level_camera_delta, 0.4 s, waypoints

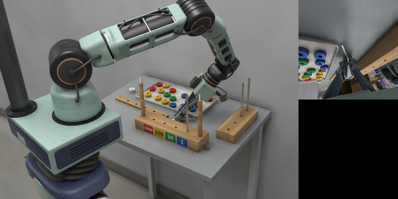R 65 757 1216, -63 78 3, -5 -1 -100, 7. Base. Camera 781, -3 49 87, 100 7 0

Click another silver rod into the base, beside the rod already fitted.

R510359492473525470493 B500500500
